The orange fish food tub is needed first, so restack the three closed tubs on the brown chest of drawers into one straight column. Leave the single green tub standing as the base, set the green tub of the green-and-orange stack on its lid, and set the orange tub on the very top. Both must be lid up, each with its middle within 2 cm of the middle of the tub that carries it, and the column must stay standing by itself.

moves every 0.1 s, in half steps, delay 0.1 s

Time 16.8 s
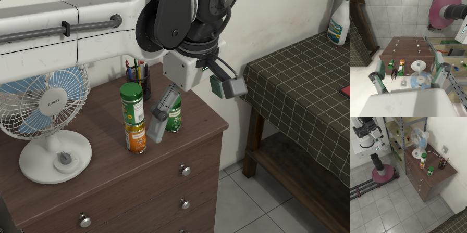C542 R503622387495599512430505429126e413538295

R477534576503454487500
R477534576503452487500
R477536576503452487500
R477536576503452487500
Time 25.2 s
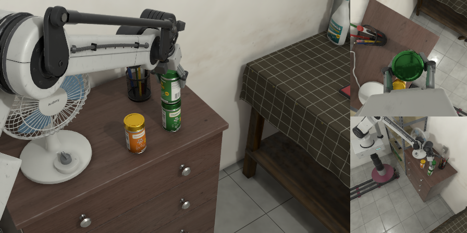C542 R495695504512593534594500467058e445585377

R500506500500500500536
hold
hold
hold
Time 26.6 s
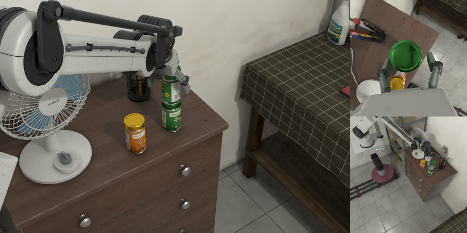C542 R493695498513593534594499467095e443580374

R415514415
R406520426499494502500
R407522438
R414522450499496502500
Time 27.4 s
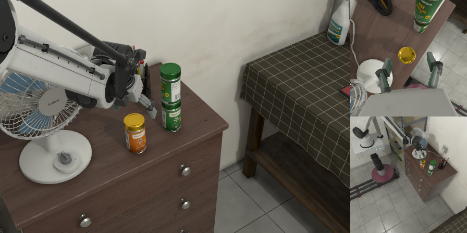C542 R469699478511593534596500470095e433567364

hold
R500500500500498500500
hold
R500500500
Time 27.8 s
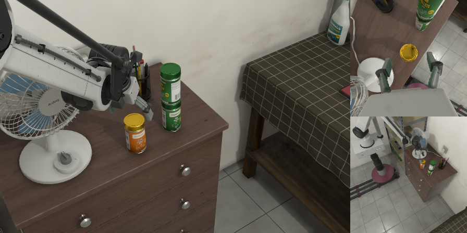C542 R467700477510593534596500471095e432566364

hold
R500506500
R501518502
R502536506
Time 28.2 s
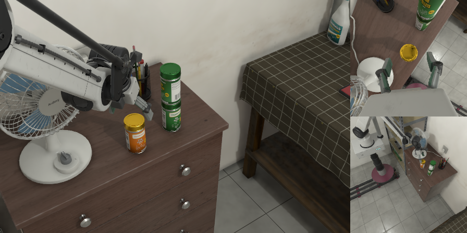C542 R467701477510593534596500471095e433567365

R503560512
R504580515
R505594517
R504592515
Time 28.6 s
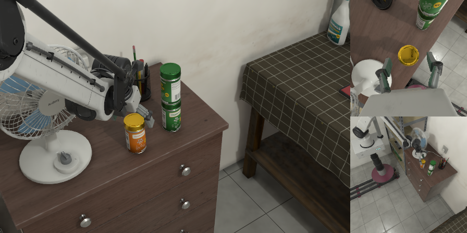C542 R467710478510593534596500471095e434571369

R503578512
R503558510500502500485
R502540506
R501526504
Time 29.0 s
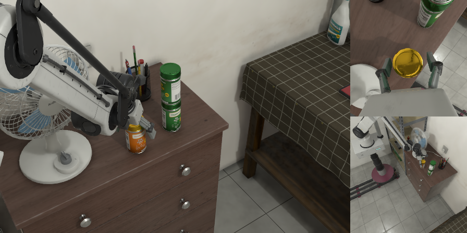C542 R468722480511593534596500471093e436580377

hold
hold
hold
R500500500500500500475
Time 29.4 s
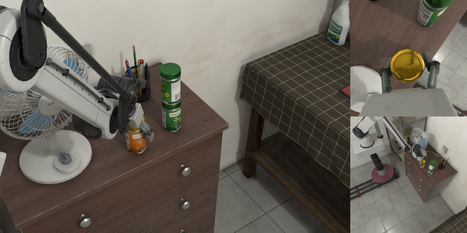C542 R468725481511593534596500470080e437583378

hold
hold
hold
hold
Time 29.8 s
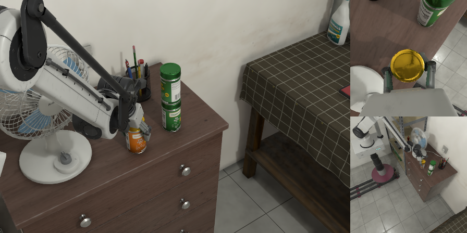C542 R468725481511593534596500470057e437583378

hold
hold
R501500502500500500497
hold
hold
R500500500
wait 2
R500488500
R502472501
R505442503
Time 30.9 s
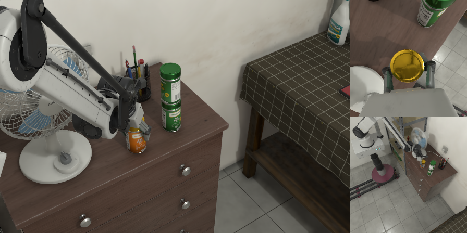C542 R468724481511593534596500470057e437582378

R508416506
R508390508
R510374508500502500500
R511366510
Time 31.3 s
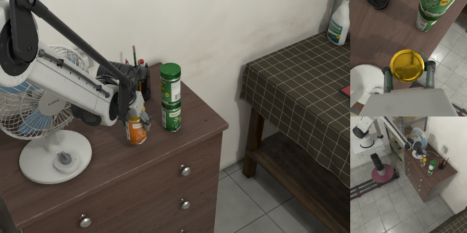C542 R469713482511593534596500470057e435576373

R513362509500504500500
R511362510
R513362511502504499500
R516362514502504499500
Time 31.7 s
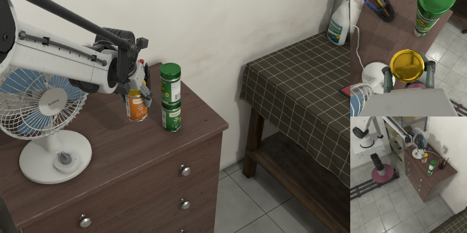C542 R471691483511594533595500469057e433566364

R524364521502506499500
R538374533
R553388546500506500500
R573416564
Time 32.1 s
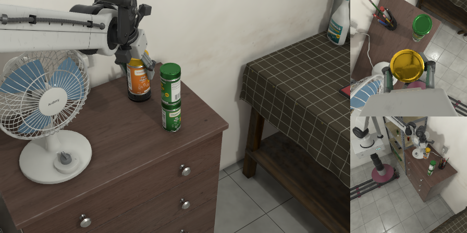C542 R474669486512594533594500466057e431560356

R584442577502504499500
R587474578
R581498572502502499500
R559518553
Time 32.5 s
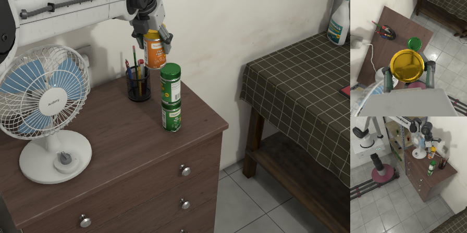C542 R487657497512594533593500464057e436566362

R538528533501502498500
R519524516
hold
hold
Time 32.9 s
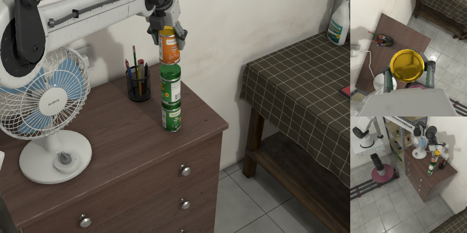C542 R494661504513594533593500464057e441573368

R500500500500500500500
hold
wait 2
R499514498
R498526499
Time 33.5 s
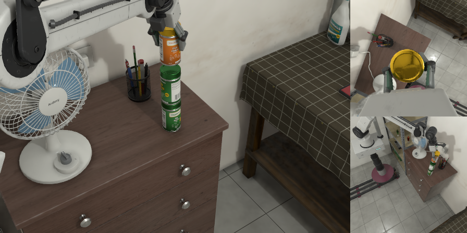C542 R495661504513593533593500463057e441573369

R497536497
R498534499
R499528498
R499522498
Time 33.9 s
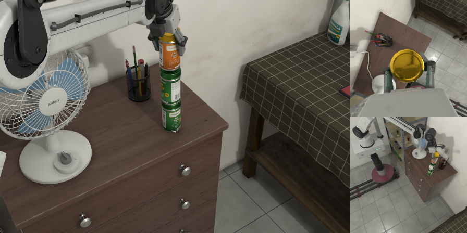C542 R494666504513593533593500463057e441574369

hold
R499506498501500502538
hold
hold
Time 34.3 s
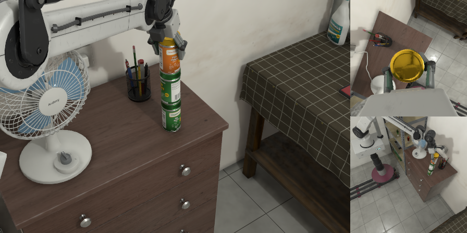C542 R494668504513593533593500463059e441575370

R500500500500500500500
hold
hold
hold
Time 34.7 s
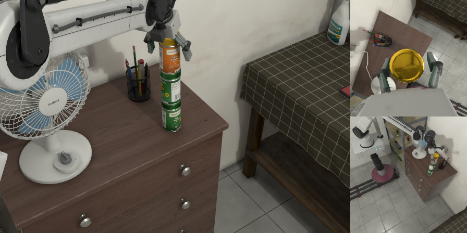C542 R494669504513593533593500463096e441575370

hold
R498492494
R494482485
R488464470
R482448457
R478432442
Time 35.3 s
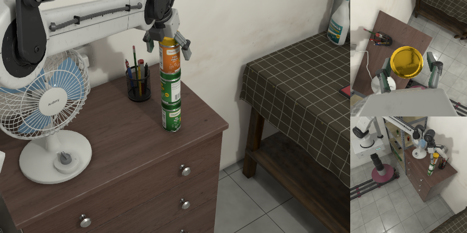C542 R493665501513593533593500463096e440570366

R474422434
R474420432
R476428440
R481444453
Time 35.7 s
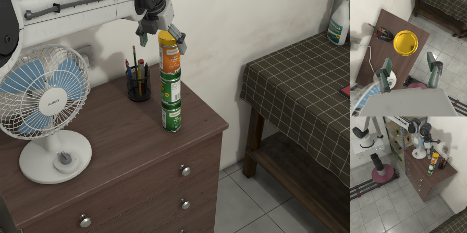C542 R490655492513593534593500463096e437562358

R487460466
R493478481
hold
hold
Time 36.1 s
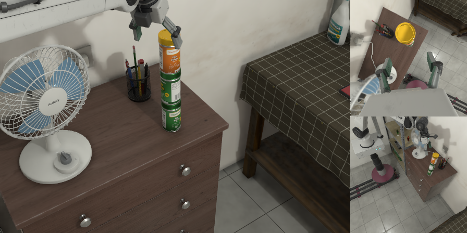C542 R487647486513593534593500463096e434557351

hold
hold
hold
R500500500
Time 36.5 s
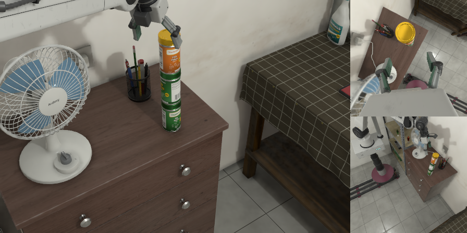C542 R487647485513593533593500463096e434557350

hold
hold
hold
hold
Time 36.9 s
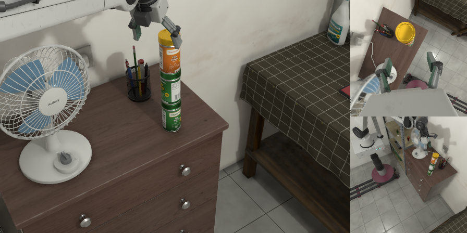C542 R487647485513593533593500463096e434557350

done
